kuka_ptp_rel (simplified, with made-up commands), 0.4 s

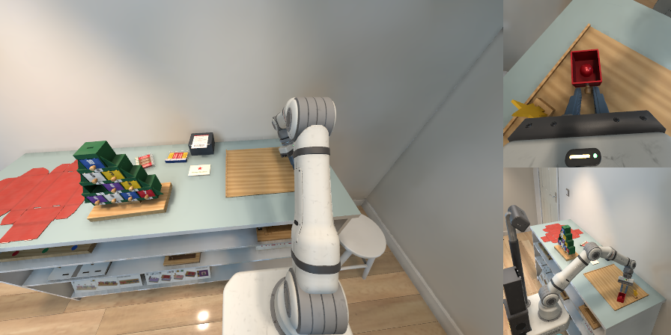R joints 5 42 84 -23 81 144, 578 -135 23, -44 -35 -83, -64 77 1, 22. Torso joints 408. Base. Camera 6 142 584, 72 -7 -69, -9 -100 0

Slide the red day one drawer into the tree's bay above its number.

PTP_REL {A1 -0.05, A2 -0.28, A3 0.03, A4 0.04, A5 0.24, A6 -0.06}
GRIP(0.1)
